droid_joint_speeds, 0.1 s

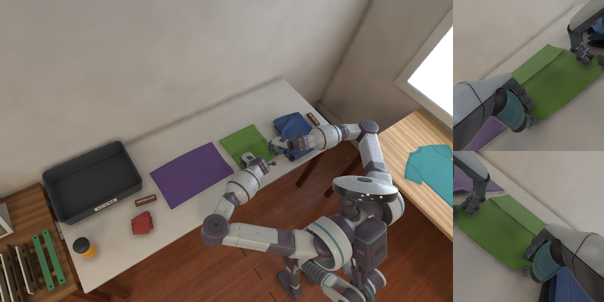R joints 117 48 -85 125 47 -79 72, 699 -82 23, 3 0 -100, 99 14 3, 16, tips 21 40 153, 30 75 155, 6 77 154. L joints 131 54 -101 126 51 -68 73, 699 140 26, 3 1 -100, -99 14 -3, 13, tips 22 -40 153, 30 -72 155, 6 -75 155. Torso joints 274. Base. Camera 116 837 1546, 41 -36 -84, -56 -83 8

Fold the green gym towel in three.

[0.00, -0.01, 0.01, -0.03, 0.00, 0.01, -0.02, 0.94, 0.000, 0.015, 0.000, 0.000, -0.014, 0.001, 0.000, -0.013, 0.005, 0.00, -0.02, 0.01, -0.03, 0.01, 0.01, -0.02, 0.97, 0.000, -0.012, 0.000, 0.000, 0.023, 0.001, 0.000, 0.015, 0.000, 0.000, 0.000, 0.000, 0.00]
